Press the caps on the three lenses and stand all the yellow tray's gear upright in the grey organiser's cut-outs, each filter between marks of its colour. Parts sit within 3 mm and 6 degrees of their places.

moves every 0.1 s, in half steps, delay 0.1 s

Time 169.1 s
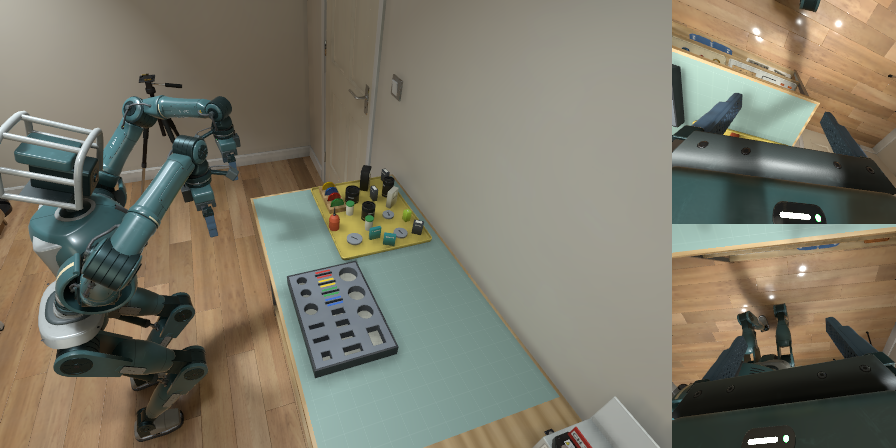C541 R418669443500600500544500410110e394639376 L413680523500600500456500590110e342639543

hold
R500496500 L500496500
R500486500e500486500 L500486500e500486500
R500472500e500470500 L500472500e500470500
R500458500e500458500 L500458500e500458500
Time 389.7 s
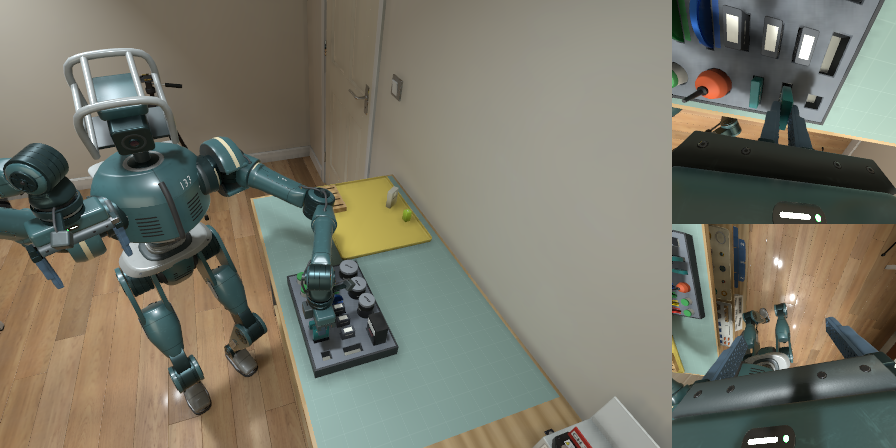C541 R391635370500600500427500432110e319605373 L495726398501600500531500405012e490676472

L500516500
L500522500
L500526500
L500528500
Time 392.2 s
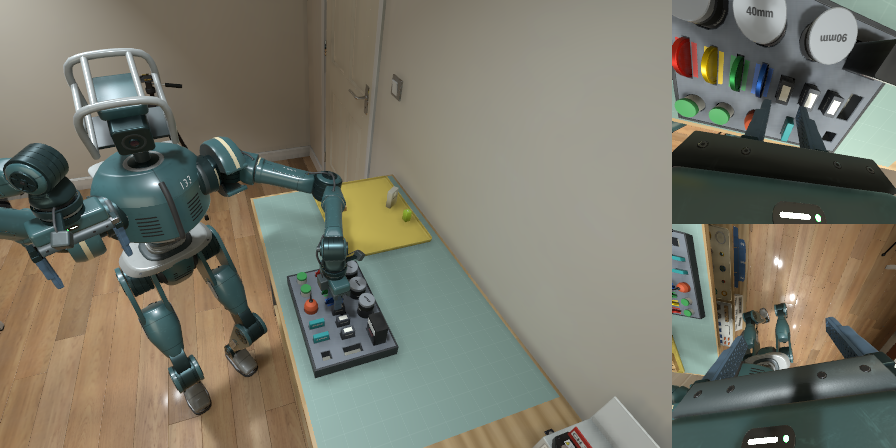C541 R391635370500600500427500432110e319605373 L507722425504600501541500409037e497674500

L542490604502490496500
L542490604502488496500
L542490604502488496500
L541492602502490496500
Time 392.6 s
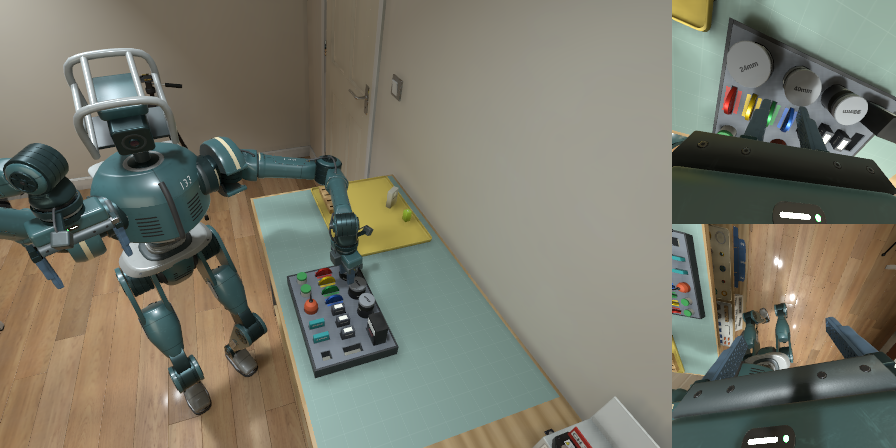C541 R391635370500600500427500432110e319605373 L515720447507600503548500412037e495671520

L541492602502490496500
L542494604505488497500
L543494605505488497500
L542494604502490496500
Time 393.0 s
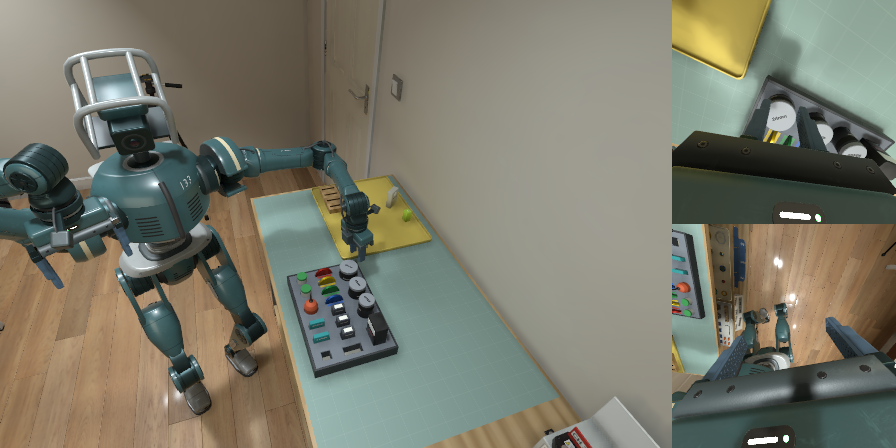C541 R391635370500600500427500432110e319605373 L524719468509599506555500416037e490667535

L543494605502490496500
L540496605502488496500
L542496604503488498500
L542496604505490497500
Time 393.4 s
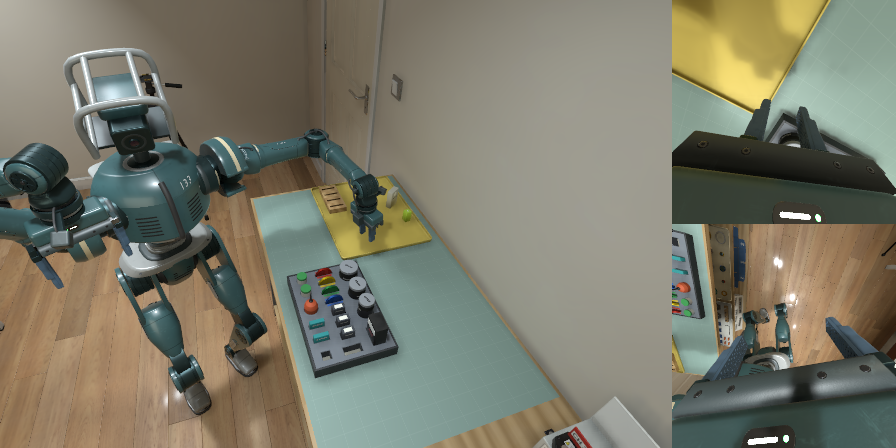C541 R391635370500600500427500432110e319605373 L533717490511599508561500421037e483663547

L542496604504490495500
L541498606504488495500
L543498605502488496500
L542500604503490498500
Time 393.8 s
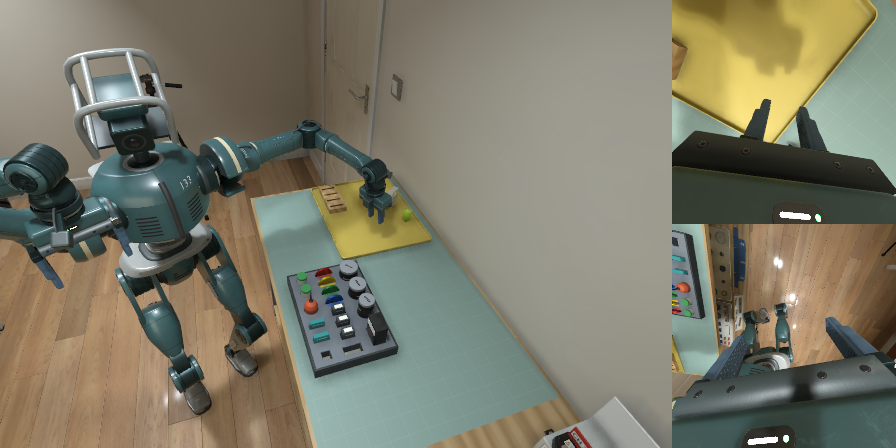C541 R391635370500600500427500432110e319605373 L542717512513598512567500426037e478660554

L542500604503490498500
L539500603504488495500
L540502605504488495500
L542504604504490495500
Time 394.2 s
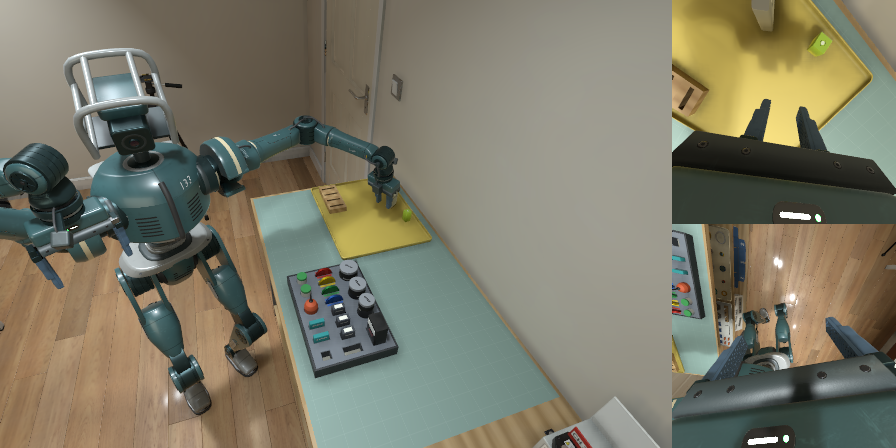C541 R391635370500600500427500432110e319605373 L551717534514598515573500432037e475658556

L542506604505490497500
L540508600505490497500
L536512591503490498500
L528514570502492496500
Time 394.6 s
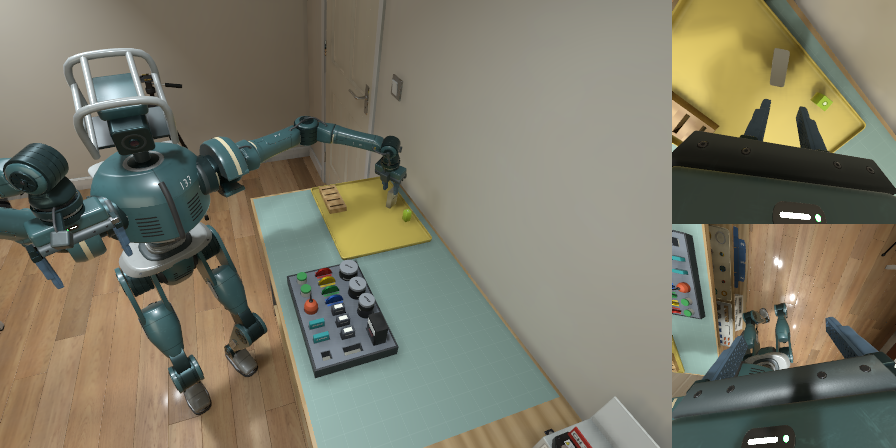C541 R391635370500600500427500432110e319605373 L559718555514597519578501437037e478660554

L518516543
L509514522502498499500
hold
hold
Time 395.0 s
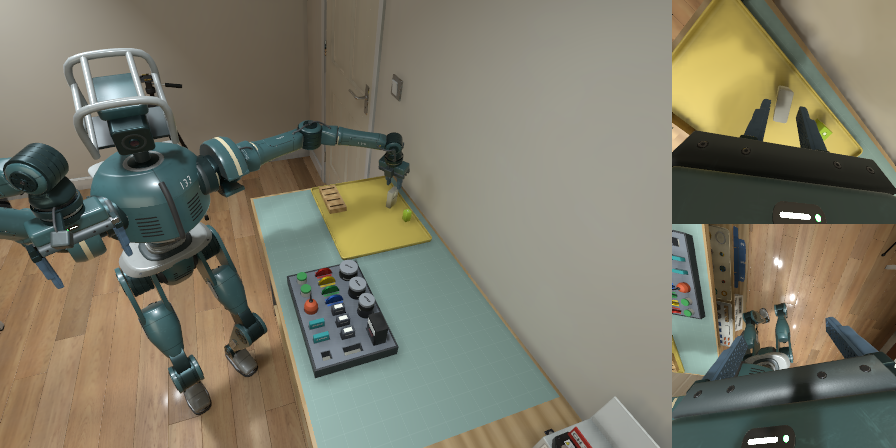C541 R391635370500600500427500432110e319605373 L562721564515597520580500440037e480662551

hold
hold
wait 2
L501502497
hold
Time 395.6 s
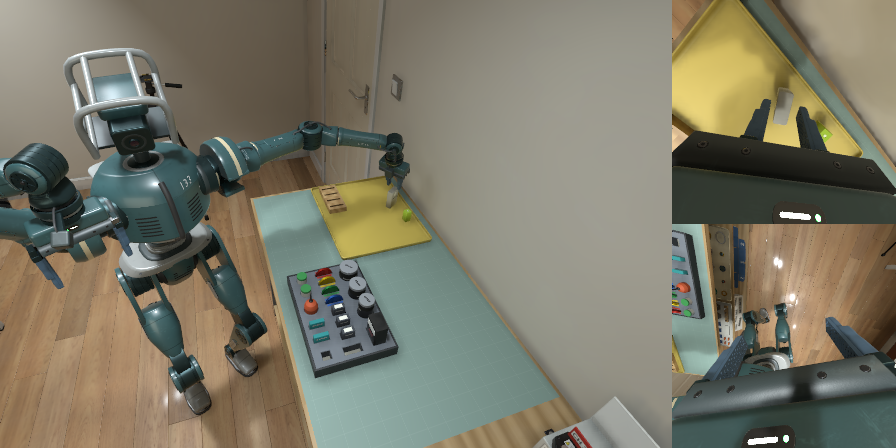C541 R391635370500600500427500432110e319605373 L562721563515597520580500440037e480662551

hold
hold
L500514500500498500500
L497528499500496500500
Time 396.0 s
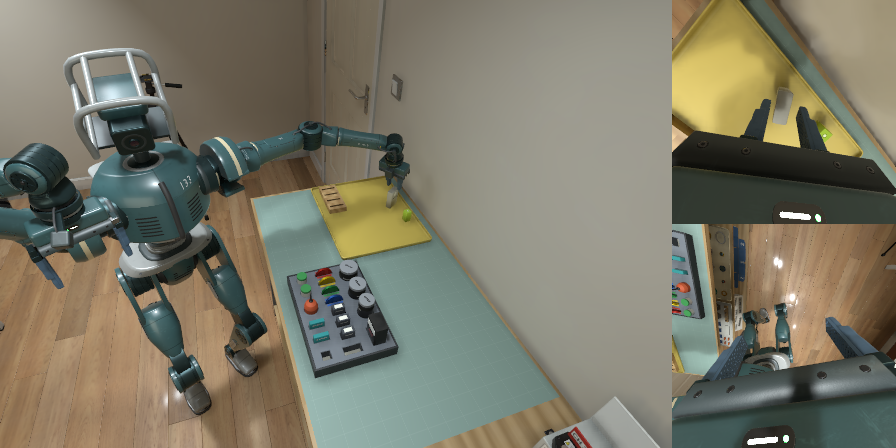C541 R391635370500600500427500432110e319605373 L562722563515597520580500440037e480662551

L497538499
L500540500
L500532500
L500520500
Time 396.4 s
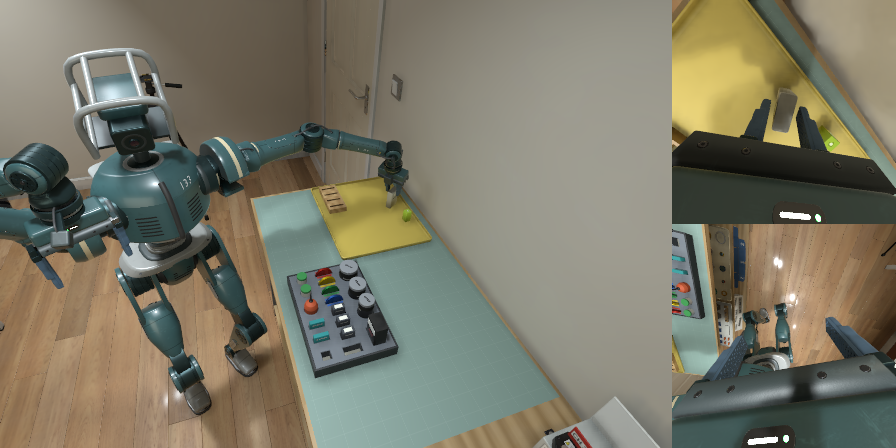C541 R391635370500600500427500432110e319605373 L562729563514597520581500441037e481663550

hold
hold
hold
L500500500500500500480
hold
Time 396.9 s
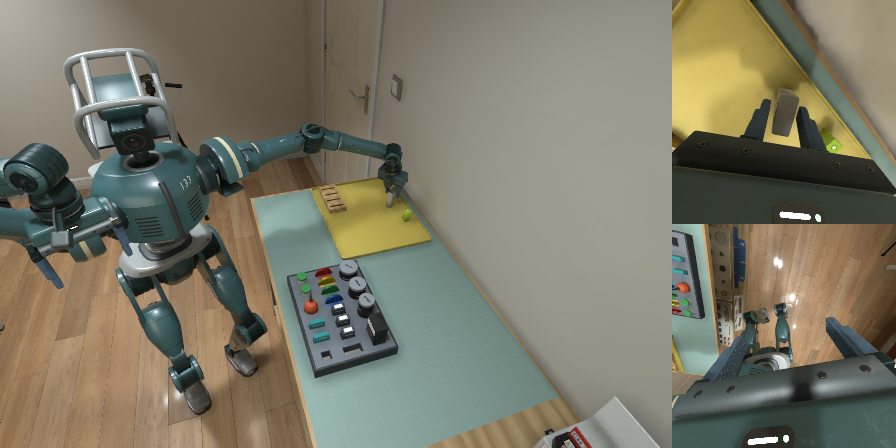C541 R391635370500600500427500432110e319605373 L562731563514597520581500441037e481663550

hold
hold
hold
hold
L500500500500500500494
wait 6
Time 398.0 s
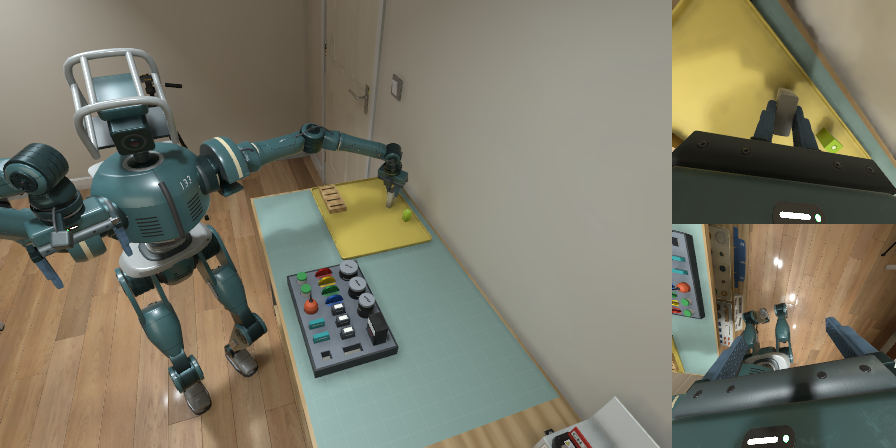C541 R391635370500600500427500432110e319605373 L562731563514597520581500441023e481663550

L500498500
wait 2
L500486496
L496472483500502500500
L488458455500504500500
L481454425500508500500
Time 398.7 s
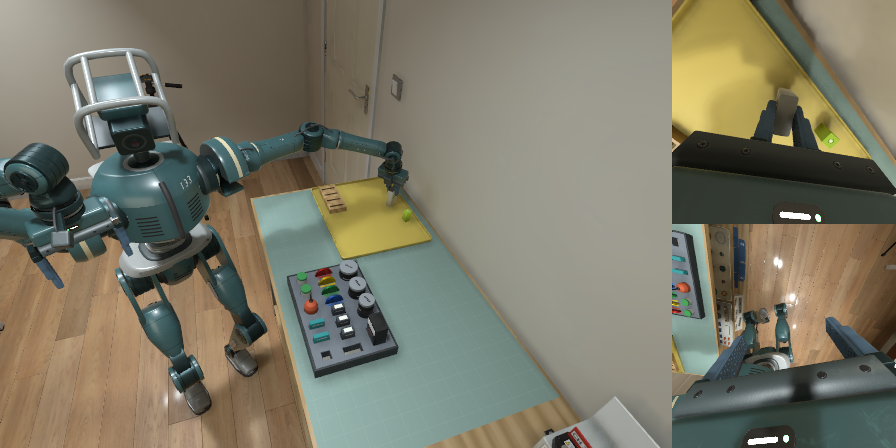C541 R391635370500600500427500432110e319605373 L561726559515597520580500440023e479661552

L476456406500510500500
L475458397500510500500
L473462394498510501500
L472466392498512501500
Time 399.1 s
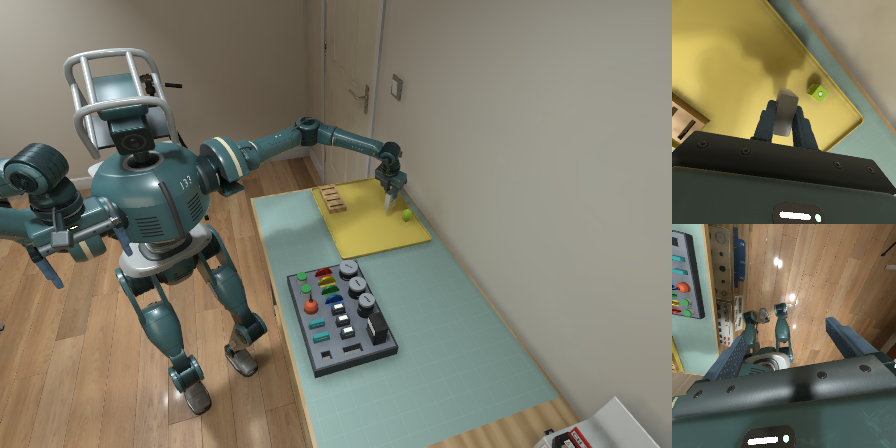C541 R391635370500600500427500432110e319605373 L556717538516597519576500435023e477659554

L473468394500512500500
L475468393500512500500
L474470391498510501500
L474472391499510503500
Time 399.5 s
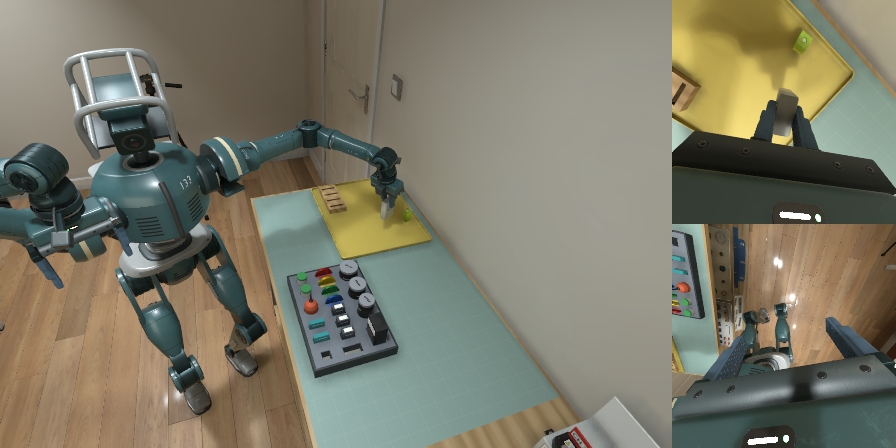C541 R391635370500600500427500432110e319605373 L550710516518597518570500428023e480661551

L474474391500512500500
L473474390500512500500
L471476391500512500500
L472476392500512500500e535514440
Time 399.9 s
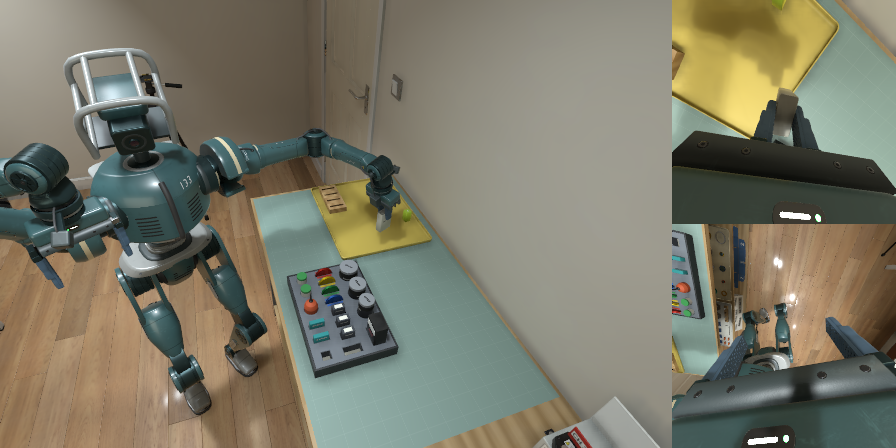C541 R391635370500600500427500432110e319605373 L545706496519597516565500424023e485664544

L474478391500512500500e534512434
L473480390500512500500e532512427
L470482389498512501500e531508421
L471484391500510500500
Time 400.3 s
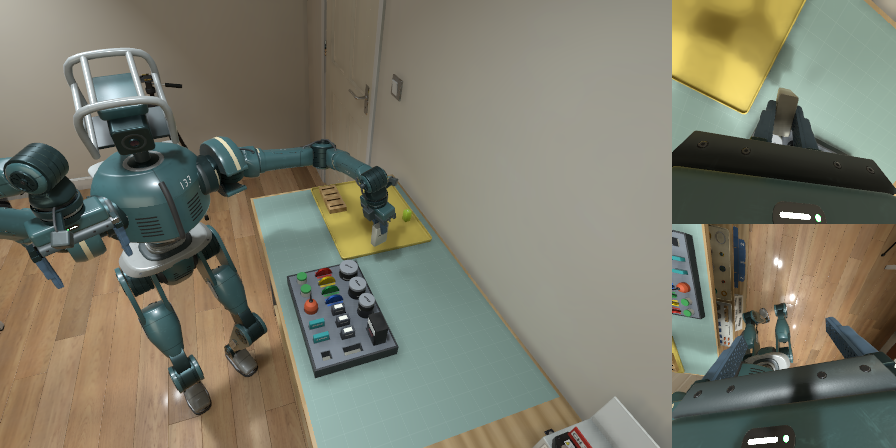C541 R391635370500600500427500432110e319605373 L538701470520597514557500418023e494668526

L474484391500510500500e524496414
L473488390500512500500e519482417
L473488390498512501500e513468420
L471490388500512500500e509464416
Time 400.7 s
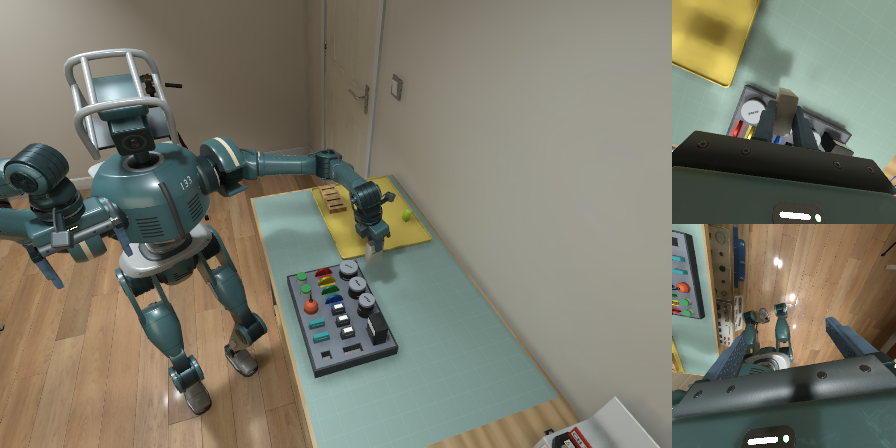C541 R391635370500600500427500432110e319605373 L533698447521597513550501413023e497665508

L471494388500512500500e503476411
Re502500499 L470498389499512498500e497478409
L471502388499512498500e490482409
L473506390499512498500
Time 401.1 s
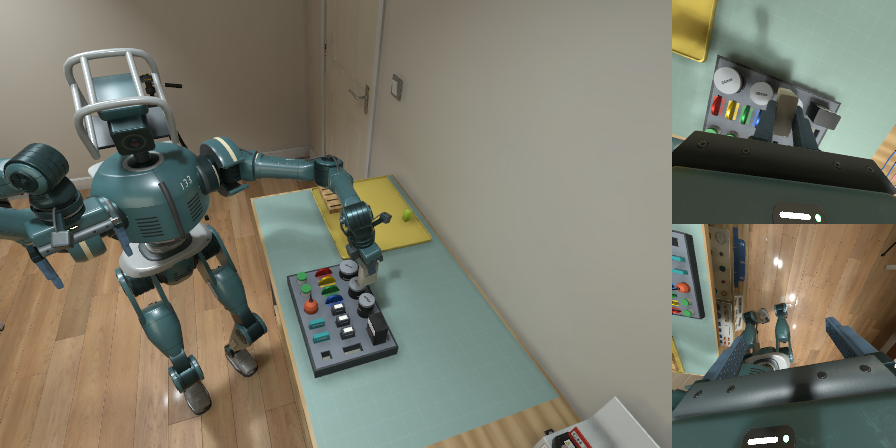C541 R391635370500600500427500432110e319605373 L526698424523597511543500410023e497659489

L472516392498512501500
L472526392498510501500
L474538396500510500500
L476552406499510498500
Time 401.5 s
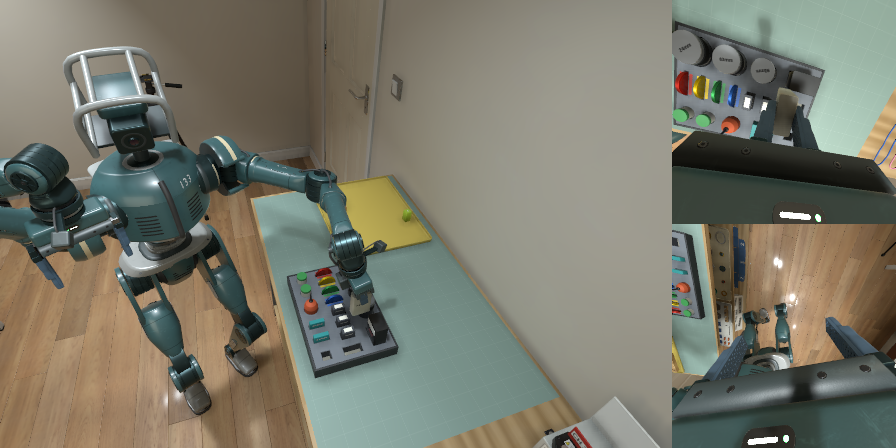C541 R391636370500600500427500432110e319604373 L521703401523597509536501407023e490660468

L482570431499508498500
L489578457
L497566481500502500500
L500542493
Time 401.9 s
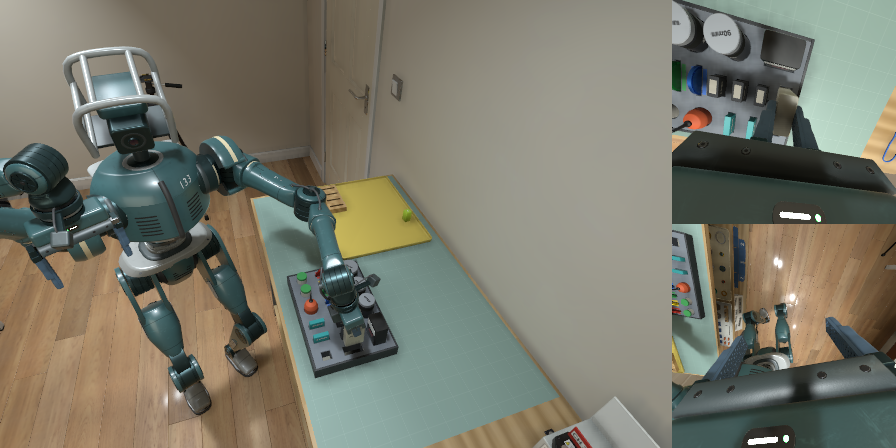C541 R391635370500600500427500432110e319604373 L518717391523597509532501405023e484666458

L502518499
hold
L500500500
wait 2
L500504500
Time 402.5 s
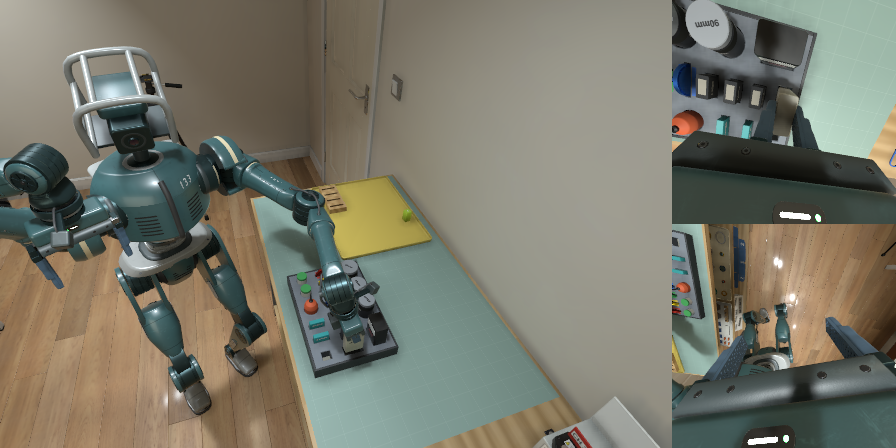C541 R391635370500600500427500432110e319604373 L518720391523597508532500405023e484667458

L502510499497502499500
L502514499
L501516502500500500500
L498522501
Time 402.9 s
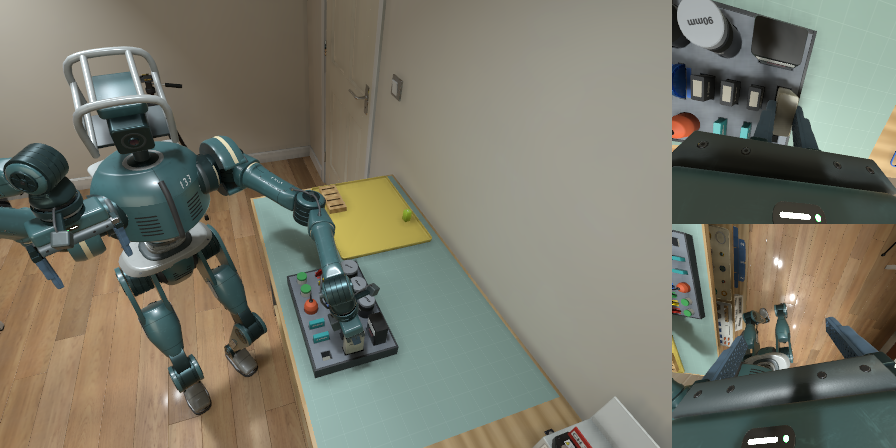C541 R391635370500600500427500432110e319604373 L518723391524597507531499405023e484669458

L500526500
L500528500
L500526500
L500520500
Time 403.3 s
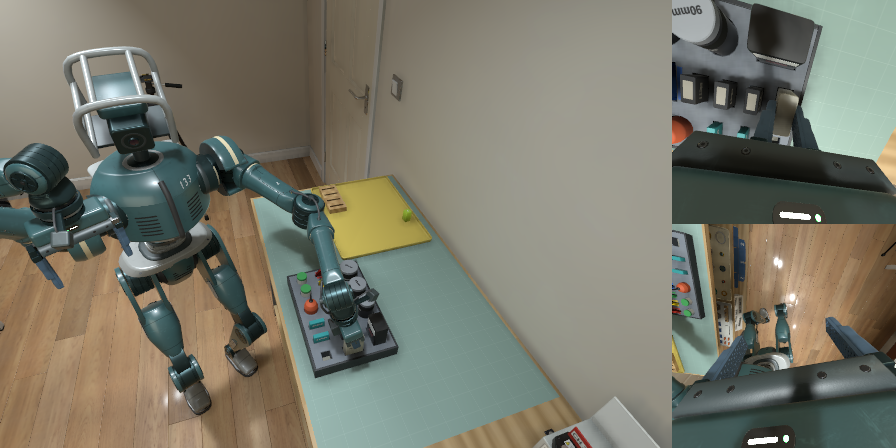C541 R391635370500600500427500432110e319604373 L518728391524597508531500405023e484671458

L500514500
hold
hold
hold
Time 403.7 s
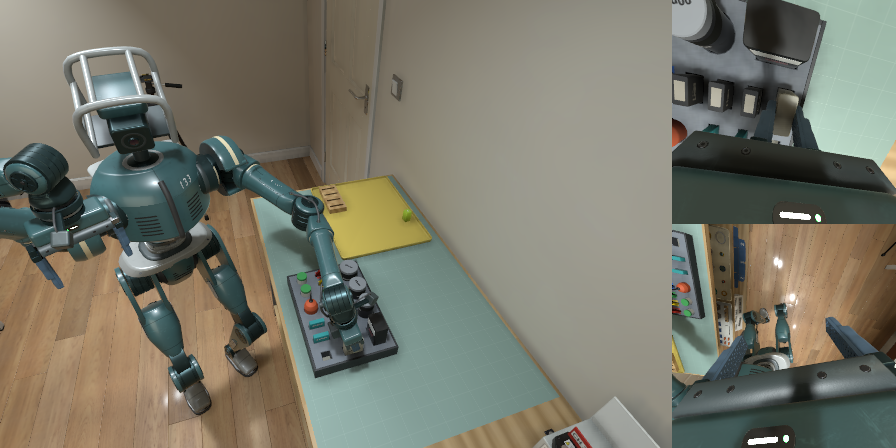C541 R391635370500600500427500432110e319604373 L518730391524597507531500405023e483672458

L500500500500500500510
L500500500500500500508
hold
hold
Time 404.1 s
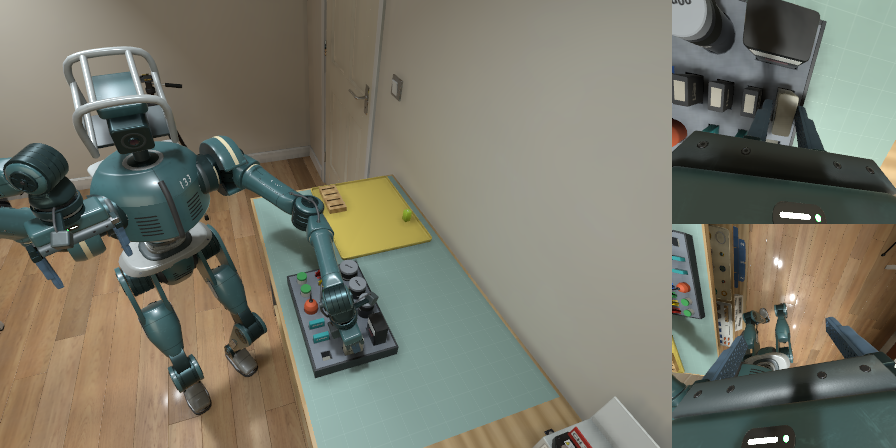C541 R391635370500600500427500432110e319604373 L518730391524597507531500405031e483672458

L500490500
L500474500
L500456504
L503446512
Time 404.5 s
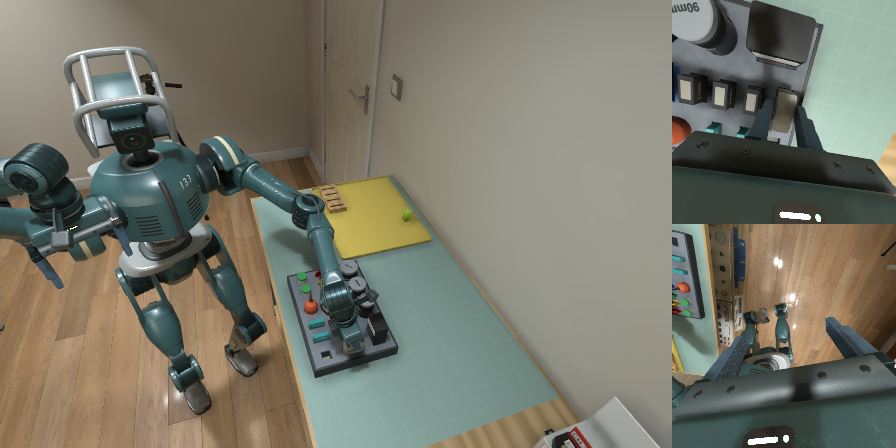C541 R391635370500600500427500432110e319604373 L518725391524597507531500405031e484670458

L513446535
L526458567502498499500
L537470595
L541480606502498499500
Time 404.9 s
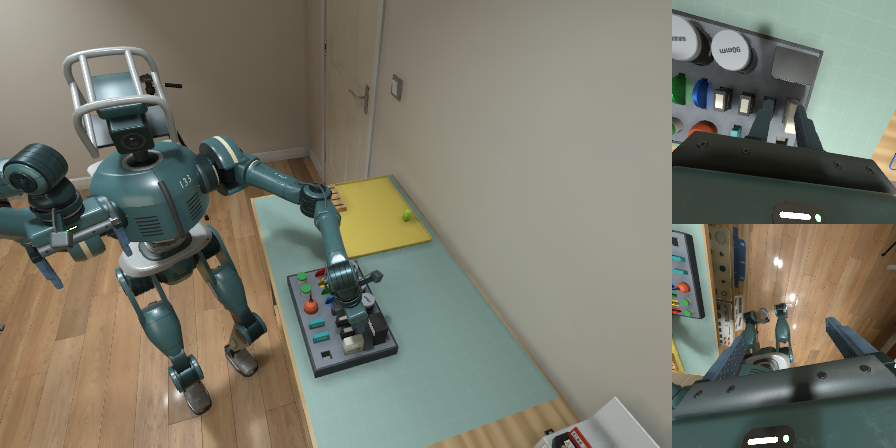C541 R391635370500600500427500432110e319604373 L522717400524597508532500405031e489667466

L541490609502498499507
L540496607502496499500
L541496609
L542498608501496497500
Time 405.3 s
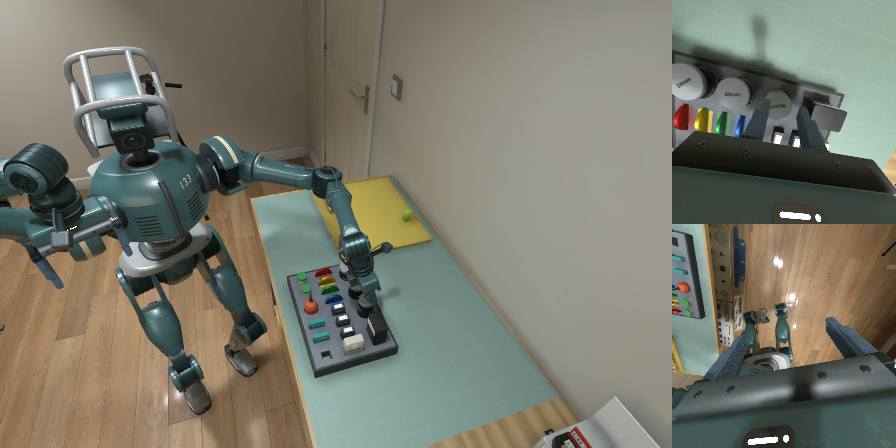C541 R391635370500600500427500432110e319604373 L532714426525596509534500406038e497666492

L542500608
L541502609502498499500
L541504609502498499500
L542506611502496499500
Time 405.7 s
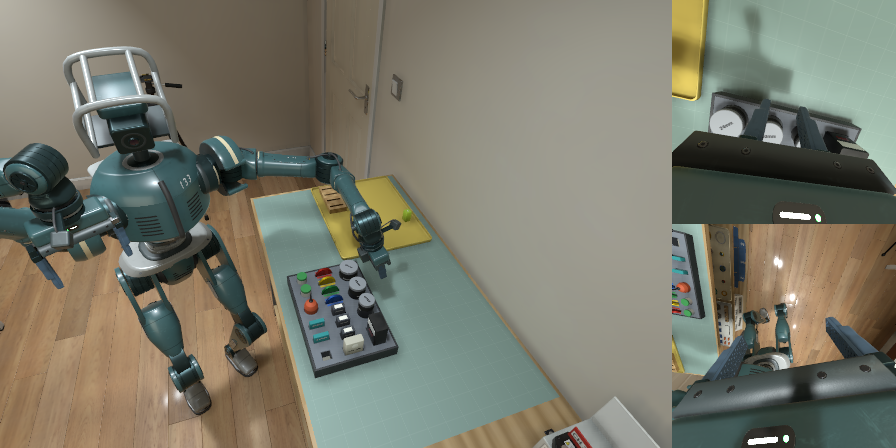C541 R391635370500600500427500432110e319604373 L540715448527596510535500406038e497666512

L542506611501496497500
L542506608
L542508608502498499500
L542508608503496498500
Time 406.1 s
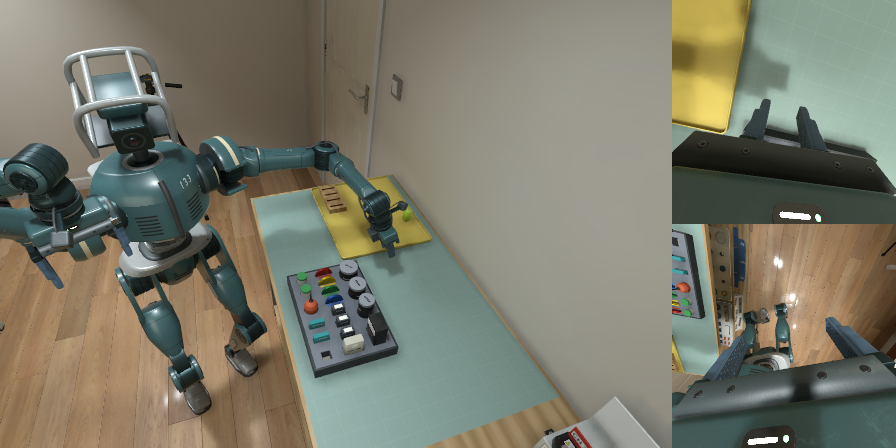C541 R391635370500600500427500432110e319604373 L549716471528596511537500407038e493665528

L541510609
L541510609501496497500
L541512609
L541512606501498497500
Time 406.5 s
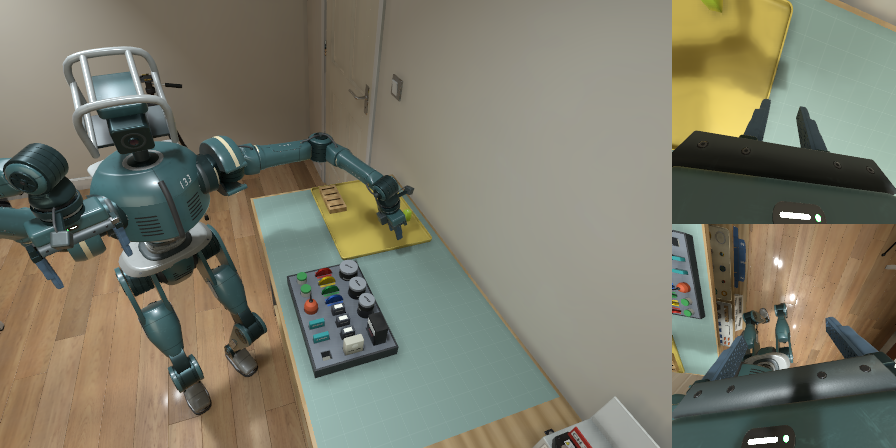C541 R391635370500600500427500432110e319604373 L558718494529595513539500408038e488664539

L541514606501498497500
L540516607502496496500
L540518607
L540520607502498499500
